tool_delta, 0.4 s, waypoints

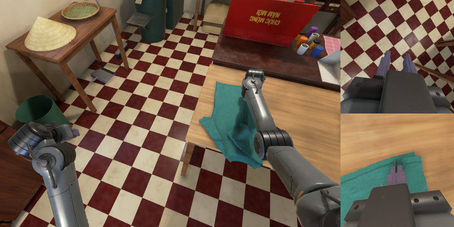R 467 707 645, 37 85 39, 90 -22 -38, 3. L -384 566 282, -12 86 49, 92 -9 39, 32. Base. Head -32 56. Camera 1508, 0 83 56, 100 0 0

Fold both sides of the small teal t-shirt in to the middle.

R509502507501502501503 L500500500 B500500500
